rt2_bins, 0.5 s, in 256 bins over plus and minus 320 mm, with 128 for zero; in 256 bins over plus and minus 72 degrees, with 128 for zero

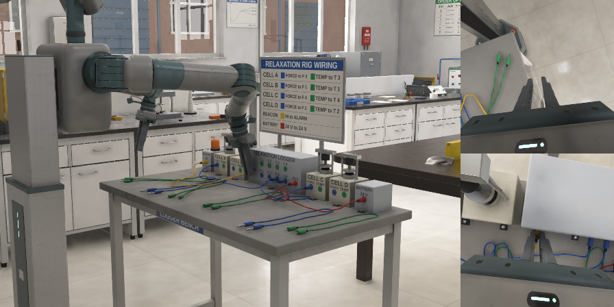R 721 -115 50, 26 1 -97, 2 -100 0, 11. L 466 342 117, -25 4 -97, 16 99 0, 23. Base. Camera -801 -2045 542, 59 79 -17, 80 -60 -1

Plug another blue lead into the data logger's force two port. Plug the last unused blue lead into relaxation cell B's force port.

0 123 128 137 128 128 125 208 123 125 132 128 128 129 208 128 128 128
